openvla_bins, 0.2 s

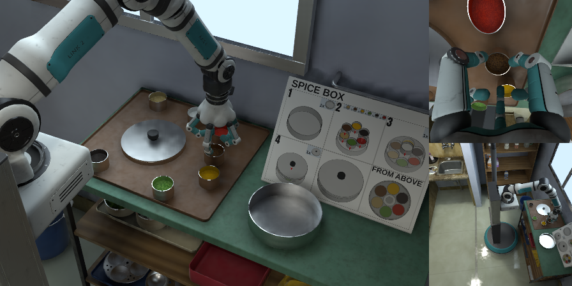R 3 -3 1569, -2 76 65, 22 63 -74, 59, tips 0 -49 146, 35 -11 147, 16 22 108, -21 30 147, -26 -8 108. Base. Camera 1101, 0 -76 -65

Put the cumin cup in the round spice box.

128 125 133 128 133 128 96 128 128 128 128 128 128 128 128 128 128 128 128 128 128 128 128 128 128
